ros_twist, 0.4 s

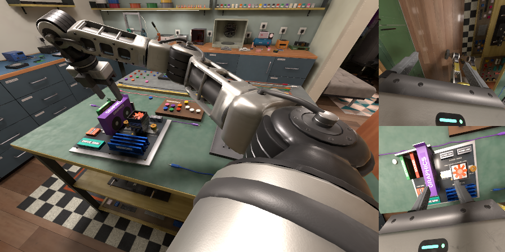R 573 -273 207, 13 -28 -95, -91 -41 0, 60. L 381 384 318, 0 0 -100, 0 -100 0, 110. Base. Head -55 40. Camera 89 -70 440, 44 -63 -64, -82 -57 0

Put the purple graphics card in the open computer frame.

finished: true
